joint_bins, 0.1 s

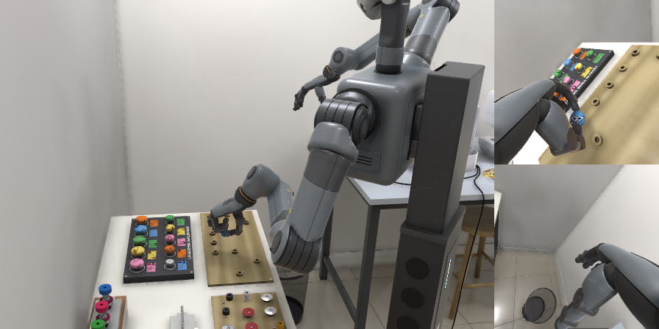R joints 19 140 -52 122 -33 14 155, 444 -413 306, 0 0 -100, 100 0 0, 96, tips 17 -13 122, 29 106 123, 6 107 125, -18 107 121. L joints -1 38 -50 122 -14 -84 81, 424 158 61, 0 0 -100, -92 -38 0, 11, tips 15 -27 108, 26 -65 109, 6 -44 66, -13 -41 58. Torso joints 689. Base. Camera -337 1243 818, 50 -78 -37, -84 -54 2

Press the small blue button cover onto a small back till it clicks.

127 128 129 128 128 128 129 255 128 128 128 128 128 128 128 128 128 128 128 128 127 137 138 126 138 138 124 0 128 128 128 128 128 128 128 128 128 128 128 128 128 128 128 128
